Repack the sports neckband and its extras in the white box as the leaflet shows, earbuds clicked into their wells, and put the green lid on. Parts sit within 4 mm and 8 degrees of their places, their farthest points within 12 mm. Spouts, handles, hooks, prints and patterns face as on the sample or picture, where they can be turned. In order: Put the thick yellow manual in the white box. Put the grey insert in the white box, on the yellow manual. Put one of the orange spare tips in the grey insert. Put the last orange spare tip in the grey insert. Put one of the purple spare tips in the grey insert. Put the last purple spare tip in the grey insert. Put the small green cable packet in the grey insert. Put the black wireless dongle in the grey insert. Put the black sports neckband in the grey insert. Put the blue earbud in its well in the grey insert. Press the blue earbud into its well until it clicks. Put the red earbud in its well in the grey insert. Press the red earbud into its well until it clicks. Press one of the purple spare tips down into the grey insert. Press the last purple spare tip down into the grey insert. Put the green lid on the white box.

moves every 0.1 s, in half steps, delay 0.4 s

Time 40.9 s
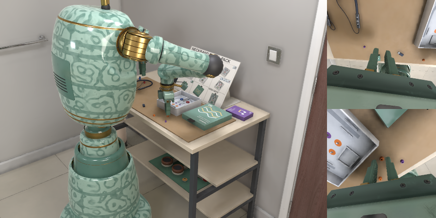C527 R505705637500600500516500401021e549624587 L472677696500600500549500413017e412642732

hold
R499500498500500500497
R498500501
R498500501500500500497
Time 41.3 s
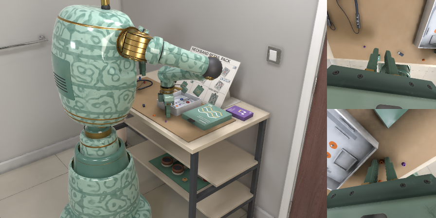C527 R505708637500600500516500401017e548627587 L472677696500600500549500413017e412642732

hold
R500498500500500500497
hold
hold
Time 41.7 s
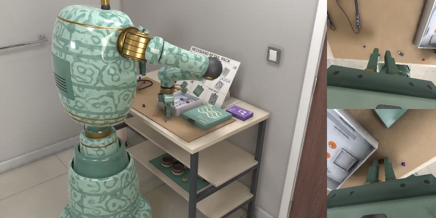C527 R505708637500600500516500401012e548627586 L472677696500600500549500413017e412642732

R499498498
R499486498
R500470500
R503450508500496500500
R505440521500488500500
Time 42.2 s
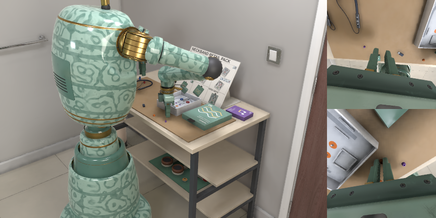C527 R505708637500600500516500401009e548627586 L472677696500600500549500413017e412642732

R512454547500472500500
R519476574499458498500
R524494593500448500500
R526506597500444500500
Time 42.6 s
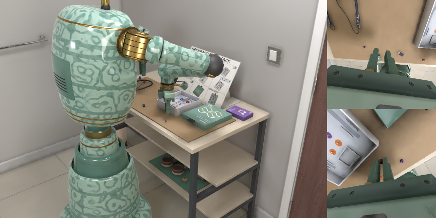C527 R505702637500600500517500401009e550623587 L472677696500600500549500413017e412642732

R521518577500454500500
R514524552502468499500
R507520527502484499500
R501512508
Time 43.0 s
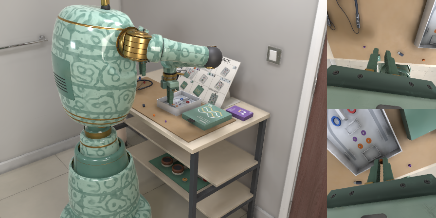C527 R509696652500600500544500410009e549618597 L472677696500600500549500413017e412642732

hold
hold
hold
hold
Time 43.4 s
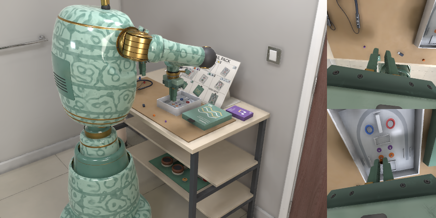C527 R513700664499600500566500424009e544622605 L472677696500600500549500413017e412642733

R500500500
R502504499
R501508497
R501510497
R499510498
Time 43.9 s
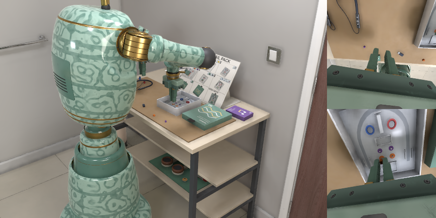C527 R512700664500600500565500424009e544622605 L472677696500600500549500413017e412642732

R499510498
R500510500
R500508500
R500510500
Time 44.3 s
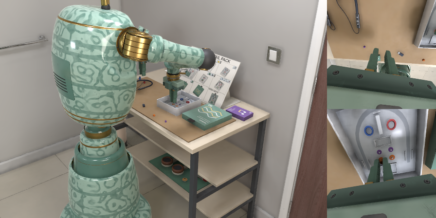C527 R513703664500600500565500424009e544624604 L472677696500600500549500413017e412642732

hold
R502508499500498500496
R501508497500498500497
R501506497
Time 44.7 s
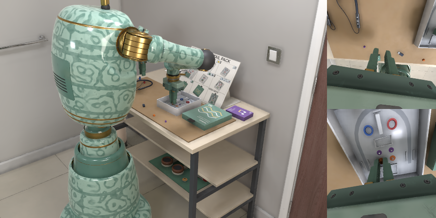C527 R513703664500600500565500424009e543624604 L472677696500600500549500413017e412642732

hold
R500508500500502500509
hold
R500508500
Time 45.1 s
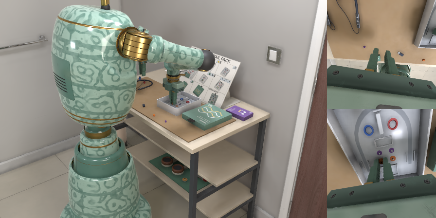C527 R513704664500600500566501425010e543625604 L472677696500600500549500413017e412642732

hold
hold
R500498500
R500498500500500500510
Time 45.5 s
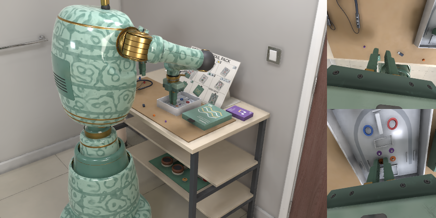C527 R513704664500600500565501424011e543625604 L472677696500600500549500413017e412642732

R500498500500500500509
R499498498
hold
R499496498
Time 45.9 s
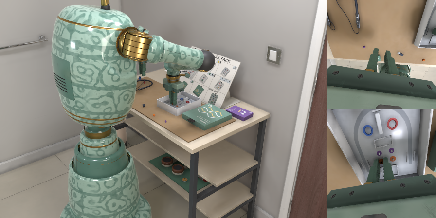C527 R513704664500600500565500424012e543625604 L472677696500600500549500413017e412642732

R499486498500498500500
R496472495
R481460481500490500500
R461458463500478500500
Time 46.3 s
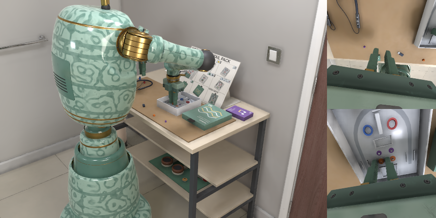C527 R513704664500600500565500424020e543625604 L472677696500600500549500413017e412642733

R440474438497464499500
R420494418497454499500
R417512415498452501500
R424524423498456501500
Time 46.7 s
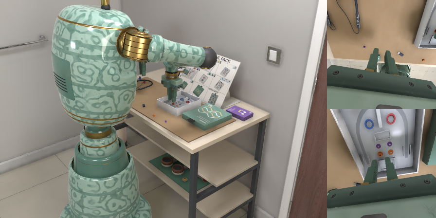C527 R509697660500600501572501430020e546620603 L472677696500600500549500413017e412642733

R447532446498470501500
R468532469500482500500
R485522486
R494508496
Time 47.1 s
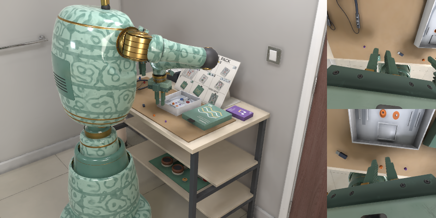C527 R492698643500600500591500458020e546623601 L472677696500600500549500413017e412642732

hold
hold
R501506497498500501500
R501512497
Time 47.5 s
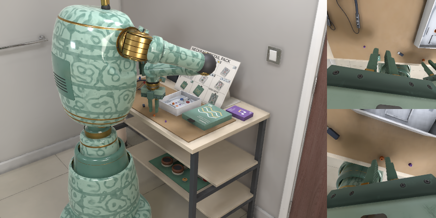C527 R488703639501600500594500465020e544627600 L472677696500600500549500413017e412642733

R501518497
R499522498
R499518498
R500510500501500502497
hold
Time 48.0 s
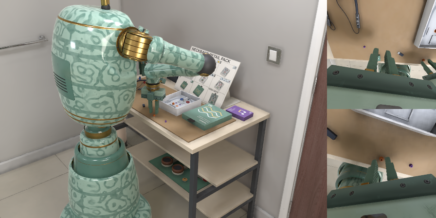C527 R488705639500600499594500465020e544629600 L472677696500600500549500413017e412642732

R500500500500500500497
hold
R499498498500500500497
hold
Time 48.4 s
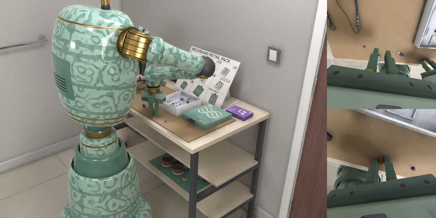C527 R488708639499600499594500465017e543630599 L472677696500600500549500413017e412642732

R500500500500500500497
R498500501
R498496501
R503484501500502500500
